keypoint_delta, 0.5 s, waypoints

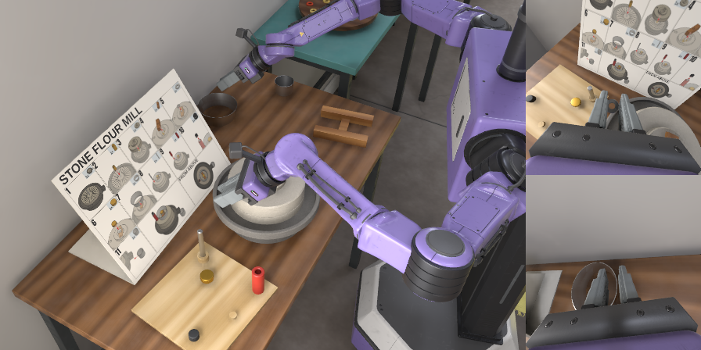R -110 993 1314, -77 64 4, 25 24 94, 22. L -80 888 788, -70 70 14, 20 0 98, 22. Camera 1065, 0 72 69, 100 0 0

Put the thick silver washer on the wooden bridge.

R500500500 L575488578512499521502500533
